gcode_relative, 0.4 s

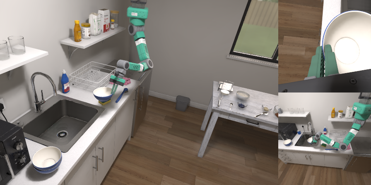R -619 91 1145, -56 22 -80, 1 97 26, 4. Base. Camera -1843 -113 1897, 86 1 -51, 7 -99 10

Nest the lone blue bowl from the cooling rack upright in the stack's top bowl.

G91 G1 X0.0 Y0.0 Z0.0 A0.0 B0.0 C0.0 S0.0
M100 (base) -123.1 33.5 -1.5
